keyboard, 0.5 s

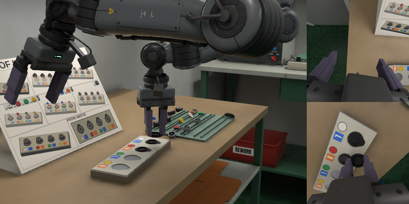R 6 358 1104, 0 100 -1, 97 0 25, 27. L -250 202 852, -43 90 11, 58 18 80, 94. Base. Camera 430, 0 24 97, 100 0 0

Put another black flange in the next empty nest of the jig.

R> a55 f8 s70 e35 x27
